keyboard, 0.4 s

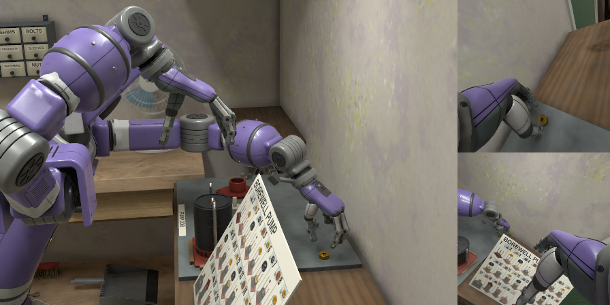R -67 314 988, 0 100 0, 99 0 10, 96, tips 15 -12 123, 21 106 124, 4 106 125, -13 107 122. L 210 644 1210, -1 100 0, -86 -1 51, 34, tips 15 -22 124, 23 -72 125, 6 -72 125, -10 -40 66. Base. Camera 707, -1 33 94, 100 3 0

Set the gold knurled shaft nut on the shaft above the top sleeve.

L> f2
